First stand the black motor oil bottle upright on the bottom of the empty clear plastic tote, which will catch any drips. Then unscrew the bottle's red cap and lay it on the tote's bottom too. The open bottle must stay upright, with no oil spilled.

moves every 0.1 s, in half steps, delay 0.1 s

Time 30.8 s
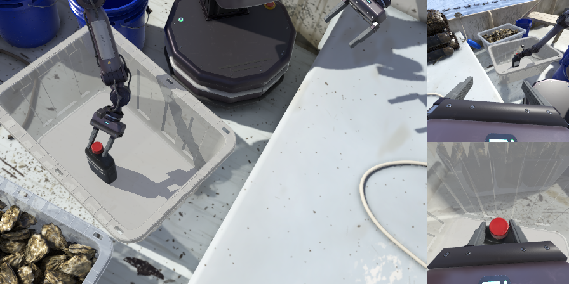C563 R439909446463561431412500547051e438801531 L621788492429551452453516587110e691783595

hold
R500498500500500500529e502492489
R500494500509500494500e500472482
R502484498523504483500
R501480504530518469500
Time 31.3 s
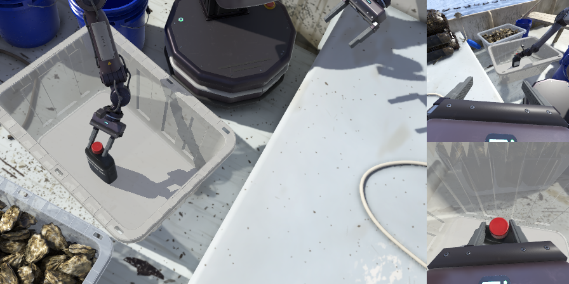C563 R439909445464564432412500547051e438797526 L620788492429551452453516587110e691783595

R499476504525536456500
R501478504517554447500
R500482502508570445500
R500486502503580448500
R503488503500584453500
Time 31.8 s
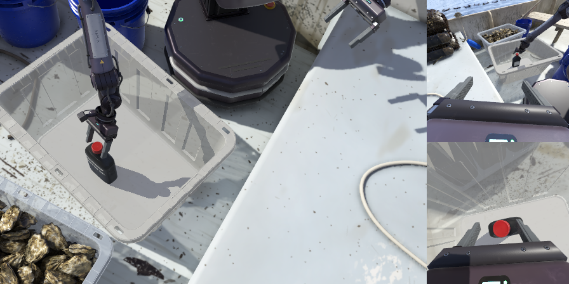C563 R439904446475586455435519573080e438787525 L621788492429551452453516587110e691783594

R503490503501586457500
R501492504504588460500
R503496503506588464500
R503498505509590467500
R504498507510592471500
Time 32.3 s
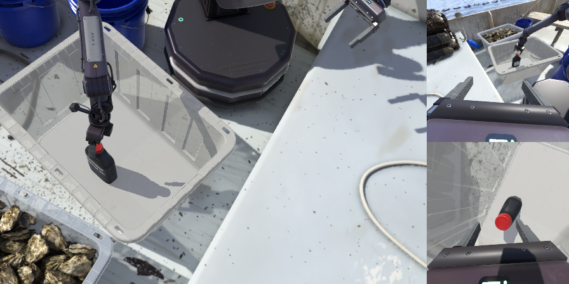C563 R439901447486596476527527592080e438791524 L620788492429551452453516587110e691783595

R504498507511592475500
R503500505511592477500
R503500505514594481500
R503498505512594487500
R503498503508594492500
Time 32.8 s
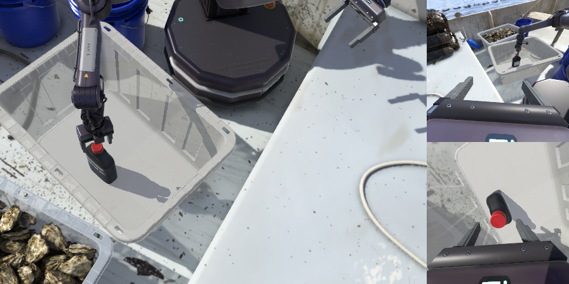C563 R440902448497600495593505536080e442803519 L620788492429551452453516587110e691783595

R501498504503596495500
R500498502500596498500
R498498502500596500500
R500498500500596500500
R500498500500596500500
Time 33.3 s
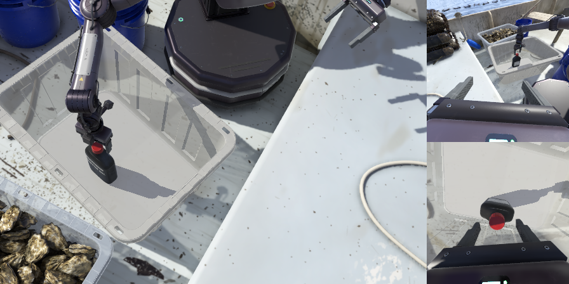C563 R440902449500600500586500448080e444808518 L620788492429551452453516587110e691783595

R498498502500596500500
R500500502500596500500
R502502500500596500500
R503500497498580500500e513536505
R500500498498552500500e527564510
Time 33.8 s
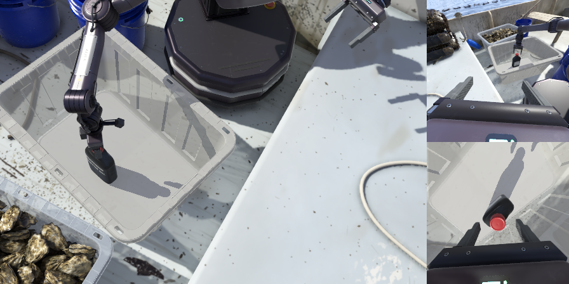C563 R440902448500600500511500401080e446812518 L620788492429551452453516587110e691783595

R497504503500530500500e532566507
R499504504500516500500
hold
hold
hold
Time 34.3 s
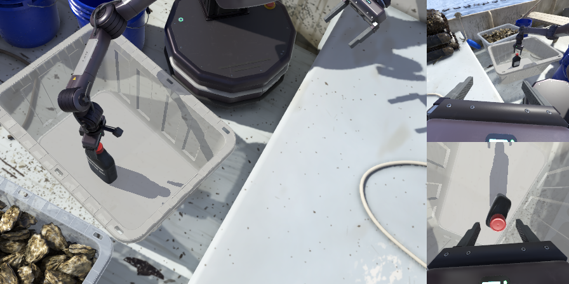C563 R440903449500600500482500402080e450822520 L620788492429551452453516587110e691783594

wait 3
R500498500
hold
R500498500
hold
hold
R498510502502490500476
R498520502502482500468
R498522502500482500500
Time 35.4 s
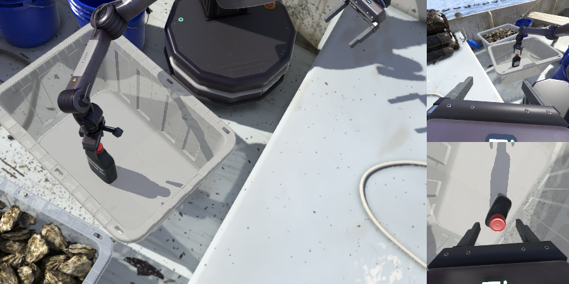C563 R440905448500600500487500401080e451822519 L621788492429551452453516587110e691783595

R498518502500486500460
R498508502500492500460
R500500502498496500460
R500498502498500500490
R500500500500500500490
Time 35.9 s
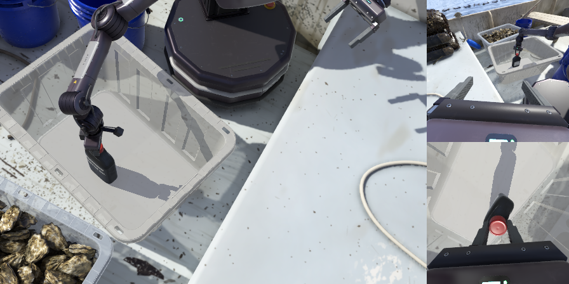C563 R440908449500600500496500400038e451823519 L620788492429551452453516587110e691783595

R500512500500500500490
R500524502500498500500
R502528502500486500500
R502528502498468500500
R503528503498448500500
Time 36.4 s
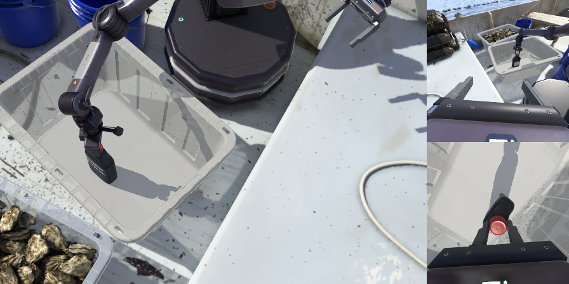C563 R439908449500600501500501400038e452823518 L621788493428551452453516587110e691783595

R503528503500432500500
R502528502500414500500
R503528503500400498500
R503526503498394498500
R503526503498394500500
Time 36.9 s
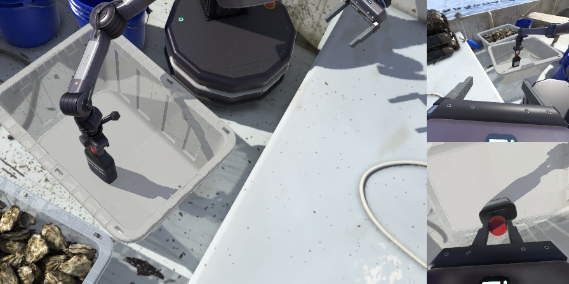C563 R439908448500600500572500430038e450820517 L621788493428551452453516587110e691783594

R503526503500394500500
R503524503500394498500
R503524503500394498500
R505524503500394500500
R505524505500394500500
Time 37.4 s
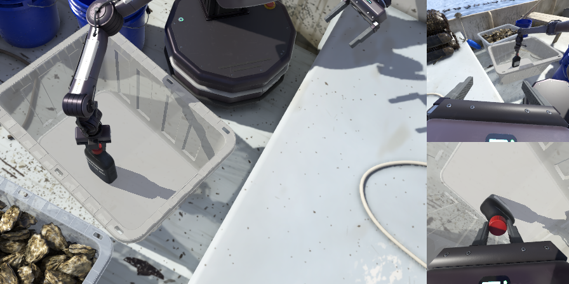C563 R439908448500600500598500522038e448815516 L621788493428551452453516587110e691783594

R503522505500394498500
R503522505500394498500
R505520505502394500500
R505520503502394500500
R503520505502392500500
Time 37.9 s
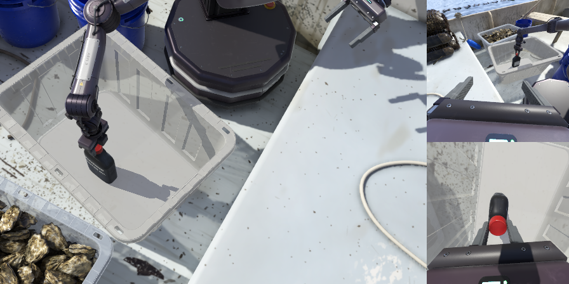C563 R439907448500600500535500593038e447811516 L621788493428551452453516587110e691783594

R503518505500392500500
R505518505502394500500
R505518505502394500500
R503518505500394500500
R503516505500394500500
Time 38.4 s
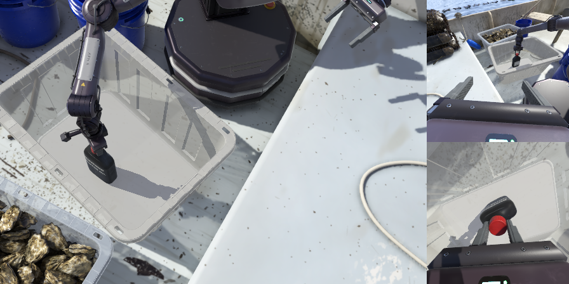C563 R439907448500600500441500581038e446808515 L621788493428551452453516587110e691783594

R505516505502394500500
R503514505502394500500
R503514505500394500500
R503514505500394500500
R503512503500394500500
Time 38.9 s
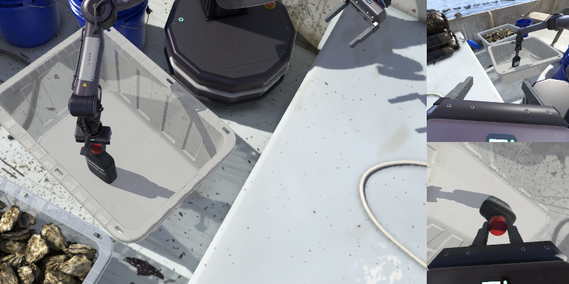C563 R439907448500600500400500495038e446805514 L621788492429551452453516587110e691783594

R503512503500392500500
R503510503500400500500
R503510505500438500500
R503508503500478500500
R503500503
